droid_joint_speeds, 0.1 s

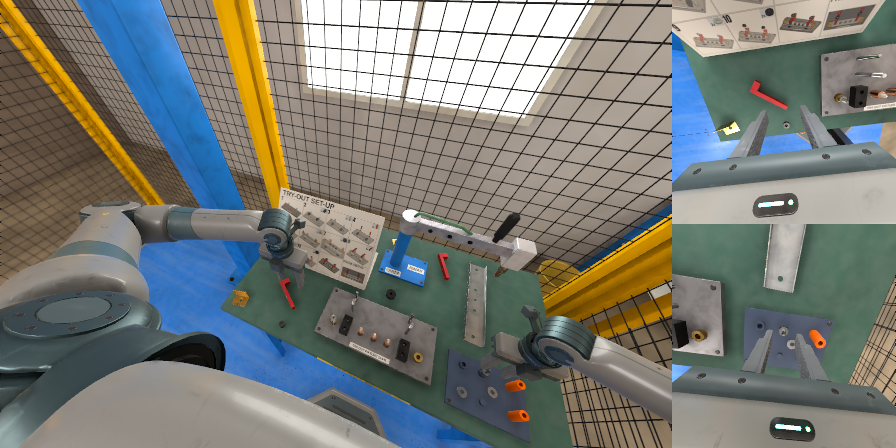R joints 50 61 -86 122 56 -74 65, 417 -324 940, 0 0 -100, -1 -100 0, 42. L joints 46 62 -72 132 60 -87 68, 403 304 1013, 0 0 -100, 0 -100 0, 60. Torso joints 939. Base. Camera 128 31 1667, 63 26 -73, 39 -92 0

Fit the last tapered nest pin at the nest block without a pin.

[-0.05, -0.03, -0.02, -0.07, -0.06, 0.05, 0.00, 0.67, 0.00, 0.00, 0.00, 0.00, 0.00, 0.00, 0.00, 0.53, 0.000, 0.000, 0.000, 0.00]
